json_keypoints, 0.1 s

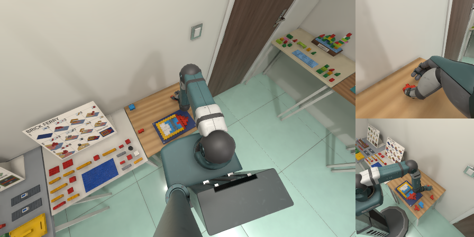R 639 10 50, 55 50 -67, 68 -73 0, 36, tips 15 21 125, 21 72 126, 4 72 125. Base. Camera -2 157 994, 40 -11 -91, -27 -96 0
{"arm": {"points": [573.8, -50.7, 130.7, 620.3, 30.1, 50.3, 658.1, -10.7, 50.3], "thumb": [14.7, 21.5, 124.6], "index": [20.8, 72.1, 125.6], "middle": [3.9, 72.1, 125.1]}, "base": [0.0, 0.0, 0.000]}

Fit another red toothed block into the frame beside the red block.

{"arm": {"points": [600.6, -39.2, 152.5, 604.6, 40.6, 51.6, 678.2, -16.8, 52.2], "thumb": [14.7, 1.6, 124.6], "index": [20.8, 91.9, 125.6], "middle": [3.9, 91.9, 125.1]}, "base": [-0.1, 0.0, 0.000]}
